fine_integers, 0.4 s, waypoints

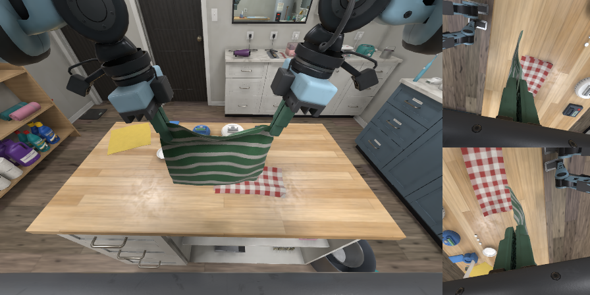R 417 -118 1186, 1 21 -98, -100 0 -1, 3. L 412 117 1175, 1 -18 -98, 100 0 1, 3. Base. Head 0 45. Camera 151 -1 1394, 71 0 -71, 0 -100 0
41721,-11768,118561,-21057,21076,2124,295,41188,11715,117548,21282,21225,-1808,263,0,0,0,-8,7846

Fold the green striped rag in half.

41680,-11698,118656,-21085,21066,2196,419,41135,11809,117558,21258,21224,-1848,403,-874,6569,7,-10,7841
